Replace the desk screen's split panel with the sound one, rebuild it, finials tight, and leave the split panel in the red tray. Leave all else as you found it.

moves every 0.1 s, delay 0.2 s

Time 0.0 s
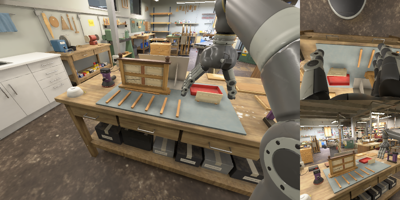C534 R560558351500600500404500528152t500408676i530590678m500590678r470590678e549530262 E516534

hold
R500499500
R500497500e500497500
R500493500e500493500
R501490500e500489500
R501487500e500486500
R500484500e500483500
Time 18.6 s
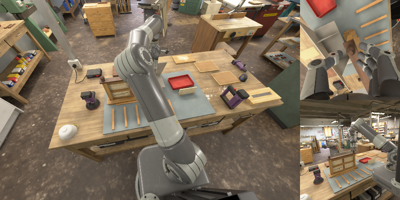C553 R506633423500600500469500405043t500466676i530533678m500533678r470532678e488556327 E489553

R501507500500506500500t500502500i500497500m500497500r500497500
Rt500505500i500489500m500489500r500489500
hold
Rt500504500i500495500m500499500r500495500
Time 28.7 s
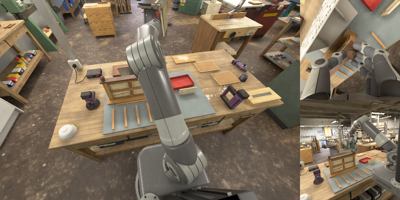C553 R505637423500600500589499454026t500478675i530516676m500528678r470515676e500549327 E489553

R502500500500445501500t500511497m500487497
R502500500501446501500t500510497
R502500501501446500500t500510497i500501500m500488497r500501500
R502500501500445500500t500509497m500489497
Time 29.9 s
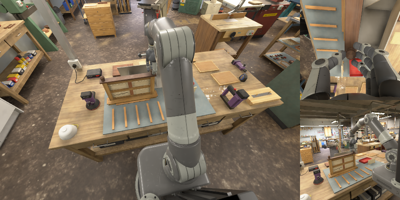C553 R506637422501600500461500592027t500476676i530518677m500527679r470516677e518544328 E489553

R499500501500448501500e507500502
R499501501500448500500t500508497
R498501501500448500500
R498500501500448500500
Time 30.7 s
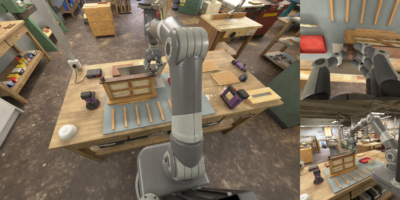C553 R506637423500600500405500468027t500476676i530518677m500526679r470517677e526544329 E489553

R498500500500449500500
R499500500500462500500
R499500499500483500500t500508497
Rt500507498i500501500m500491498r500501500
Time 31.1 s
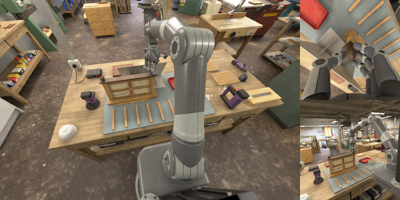C553 R506637423500600500457500410027t500477676i530517677m500527679r470516677e531545331 E489553

R499500499
Rt500506498
Rt500503499m500496499
Rt500500499i500499500m500501500r500499500
Rt500499500i500501500m500502500r500501500
Rt500498500i500503500m500503500r500503500
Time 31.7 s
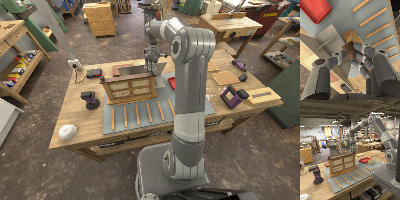C553 R506637423500600500460500408029t500475676i530518677m500528679r470516677e531545331 E489553

Rt500497500i500505500m500504500r500505500
Rt500493500i500509501m500505500r500510501
Rt500492500i500508501m500502499r500510501
Rt500495500i500507501m500499499r500508501
Rr500505501
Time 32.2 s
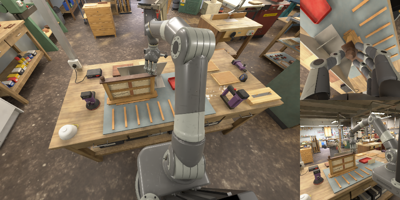C553 R506637423500600500460500408037t500471676i530524677m500532679r470523677e531545331 E489553

hold
R500500500500513500500
R501500500500534500500
R501500500500547500500
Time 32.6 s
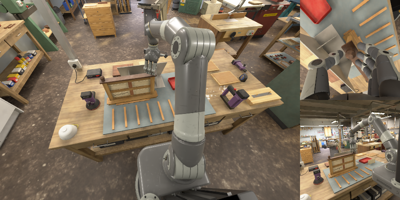C553 R506637423500600500458500409040t500468676i530529678m500531678r470529678e531545331 E489553

R501500499500550500500
R501500499500550500500
R500500499500551500500
R500500499500551500500
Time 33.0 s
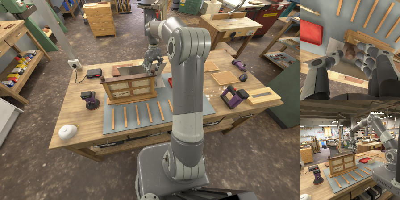C553 R506637423500600500406500466040t500468676i530529678m500531678r470529678e527544330 E489553

R500500499500550500500
R500500499500550500500
R500500499500551500500
R500500500500552500500
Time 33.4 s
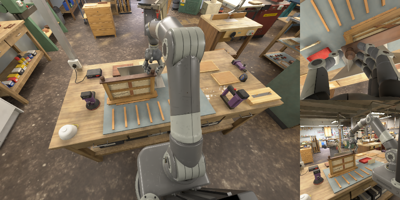C553 R506637423500600500409500542040t500468676i530529678m500531678r470529678e523544328 E489553

R499499500500553500500
R499500499500553500500
R499500499500553500500
R499500500500553500500
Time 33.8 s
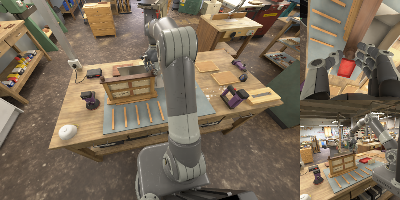C553 R506637422500600500467500594040t500468676i530529678m500531678r470529678e518544327 E489553

R499500500500553500500
R499500500500553500500
R500500500500552500500e484503498
R500500501500552500500
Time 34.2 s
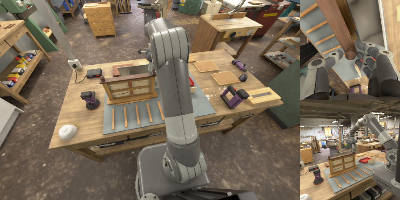C553 R506637422500600500537500593040t500468676i530529678m500531678r470529678e514544327 E489553

R499500501500553500500
R500500501500553499500
R500500501500553499500
R499500501500553500500
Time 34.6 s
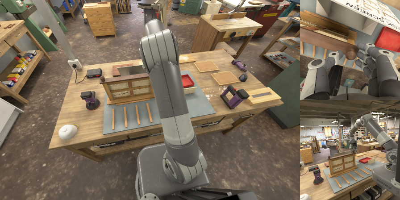C553 R505637423500600500596500528040t500468676i530529678m500531678r470529678e506546326 E489553

R500500500500554500500
R501500500500555500500
R501500500500555500500
R500500501500555500500
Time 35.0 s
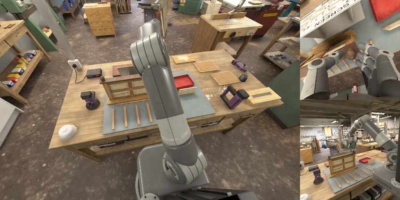C553 R505637423500600500591500458040t500468676i530529678m500531678r470529678e501548326 E489553

R501500501500555499500
R501500500500553500500t500503500i500498500m500497500r500497500
R500500500500534500500t500505500i500496500m500490500r500495500
R500500500500512500500r500495500
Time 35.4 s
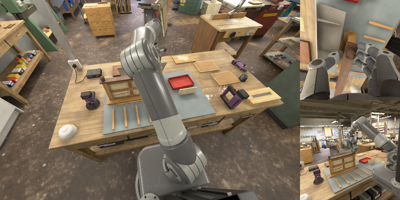C553 R506637423500600500520500402039t500468676i530529678m500530678r470529678e492553327 E489553

Rt500505500i500496500m500499500r500495500
Rt500505500i500496500m500501499r500495500
Rt500505500i500496500
Rt500501500i500500501m500499500r500499500
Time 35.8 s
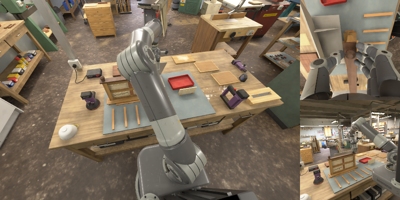C553 R506637423500600500509500400030t500473676i530524678m500527678r470523678e491554327 E489553

Rt500504498i500500499m500495499r500499499
Rt500507497i500498499m500493499r500497499
Rt500505498i500498499m500494499r500498499
R500500500500498500500t500506499i500498500m500494499r500498500
R500500500500480500500
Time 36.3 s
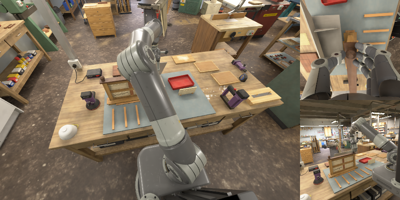C553 R506637423500600500509500400028t500476675i530522677m500527678r470520677e491554327 E489553

R500500500500458500500m500493499r500498500
R500500499500447500500t500507497i500498499m500492498r500498499
R500500499500445500500t500508497m500491498r500497499
R500500499500445500500i500497499
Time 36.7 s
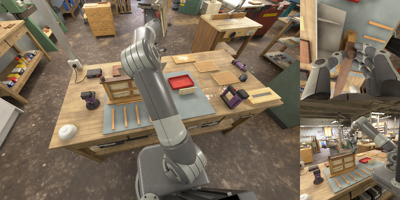C553 R505637423500600500558500419027t500477676i530521677m500528679r470518677e496551327 E489553

R501500500500446500500t500510496m500490497r500498499
R501500500500446501500t500511496i500497500m500489497r500498499
R501500500500446501500
R501499500500445501500t500511496m500488497r500498500
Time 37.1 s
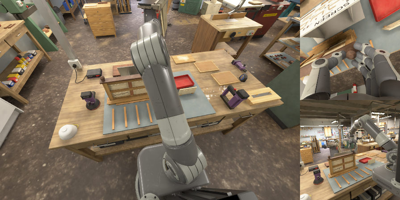C553 R505637423501600499598499478027t500477675i530518676m500528678r470516676e501548327 E489553

R501500501500445500500
R501500501501446501500
R501500501500448501500t500510497
R501500501500448500500t500509497
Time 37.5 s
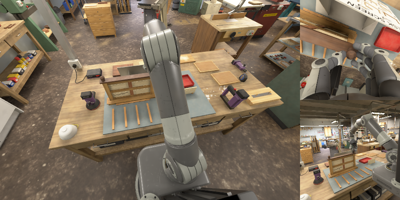C553 R506637422500600500576500565026t500478675i530517676m500528678r470514676e510545327 E489553

R500500501500448500500i500501500m500489497r500501500
R500500501500448501500t500508497
R500500501499448501500
R499500501499448500500
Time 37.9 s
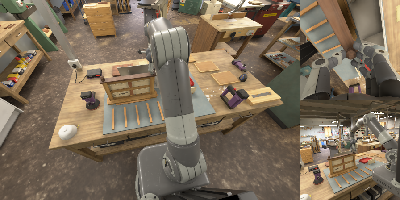C553 R506637422501600500516500599027t500477675i530517676m500527678r470514676e514544327 E489553

R499500501500448500500t500509497
R499500501500448500500e507500501
R499500501500448500500t500511497i500499500
R498500501499448500500r500499500
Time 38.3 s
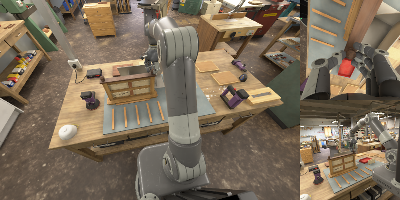C553 R506637423501600500433500575027t500477675i530517676m500527678r470515676e520543328 E489553

R499500501499448501500
R498500501499449501500
R498500500500449500500t500509497i500501500r500501500
R498500500500448500500t500508498m500490498
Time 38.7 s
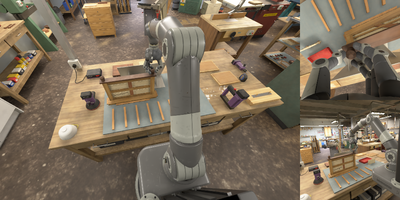C553 R507637423500600500401500515026t500477675i530517676m500527678r470514676e524544329 E489553

R498500500500448500500t500507498i500502501m500491498r500502501
R498500500500448500500
R498500500500448500500t500507498
R499500500499452500500t500506498i500501500r500501500
